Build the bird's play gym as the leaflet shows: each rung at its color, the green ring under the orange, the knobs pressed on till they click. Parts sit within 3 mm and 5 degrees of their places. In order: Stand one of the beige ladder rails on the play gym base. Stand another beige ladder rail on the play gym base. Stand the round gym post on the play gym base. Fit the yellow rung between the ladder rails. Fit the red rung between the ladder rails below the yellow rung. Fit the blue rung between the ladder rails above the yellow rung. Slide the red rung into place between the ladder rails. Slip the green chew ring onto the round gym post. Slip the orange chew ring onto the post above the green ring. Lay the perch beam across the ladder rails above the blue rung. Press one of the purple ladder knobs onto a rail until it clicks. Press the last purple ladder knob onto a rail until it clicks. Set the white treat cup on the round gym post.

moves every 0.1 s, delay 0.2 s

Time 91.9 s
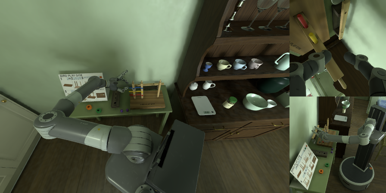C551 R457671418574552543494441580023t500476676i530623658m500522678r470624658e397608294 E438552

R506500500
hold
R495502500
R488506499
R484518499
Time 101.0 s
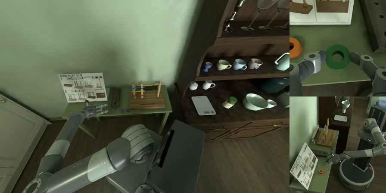C551 R388704377506569572600495496040t500467675i530595676m500531678r470598675e405623237 E438552

R538467521501501500500
R538467521501502500500
R539468520
R539468519e497477518
R539467517501501500500e498483517
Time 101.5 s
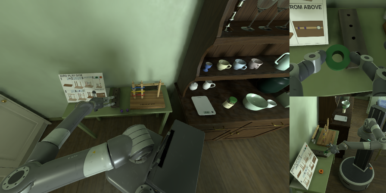C551 R406688387507568573600496495040t500467675i530594676m500531678r470596676e402609244 E438552

R540467516501502500500e498483516
R540466514e499481518
R540466513500501500500e500479519
R539465513500502500500
R539466515499503499500
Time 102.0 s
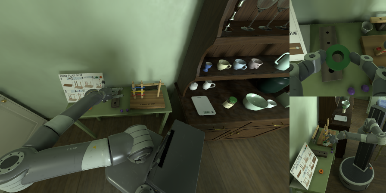C551 R428670397508568573600496493040t500467675i530594676m500531678r470596676e401597253 E438552

R539468517499503499500
R540470519500504499500
R542473519500505499500
R544478518500504499500
R548483516500504500500
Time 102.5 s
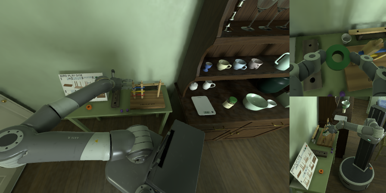C551 R452651407513568572599495487040t500467675i530594676m500531678r470596676e403580271 E438552

R551487513500503500500
R552491510500503500500
R552494508
R553496507500502499500
R554499505
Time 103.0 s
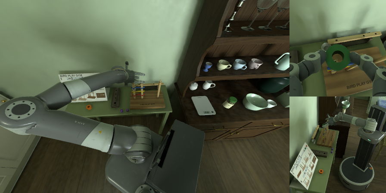C551 R476643414517569570598495481040t500467675i530594676m500531678r470596676e407571288 E438552

R554500504500501500500
R554501503
R554502502500502500500
R553504501
R553505501
